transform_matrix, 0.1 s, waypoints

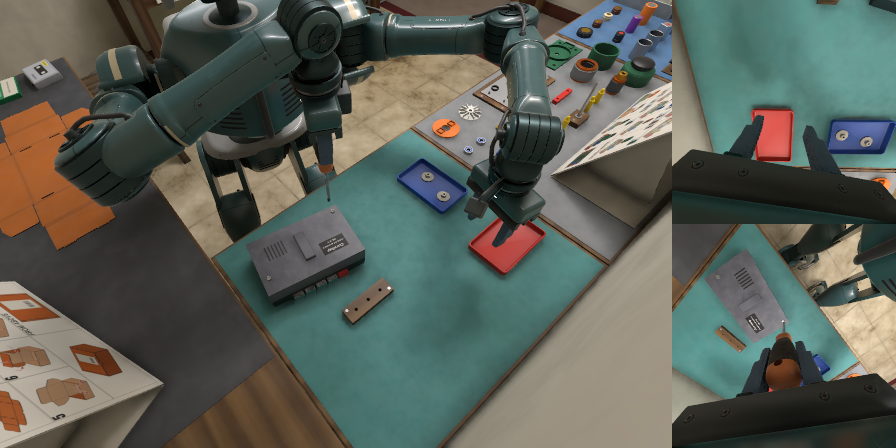R 330 57 243, -5 2 -100, -98 21 6, 33. L 508 286 111, 0 0 -100, -100 -8 0, 55. Base. Camera 756 -77 676, -53 18 -83, 39 92 -5
right matrix: -0.213 -0.976 -0.054 0.330 -0.977 0.212 0.022 0.057 -0.010 0.058 -0.998 0.243; gripper: 0.033
left matrix: 0.084 -0.996 0.002 0.508 -0.996 -0.084 0.003 0.286 -0.003 -0.002 -1.000 0.111; gripper: 0.055
base: 0.000 0.000 0.000

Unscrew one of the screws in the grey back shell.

right matrix: -0.858 -0.511 -0.053 0.329 -0.512 0.859 0.016 0.057 0.037 0.040 -0.998 0.243; gripper: 0.000
left matrix: 0.083 -0.997 0.001 0.508 -0.997 -0.083 -0.001 0.286 0.001 -0.001 -1.000 0.112
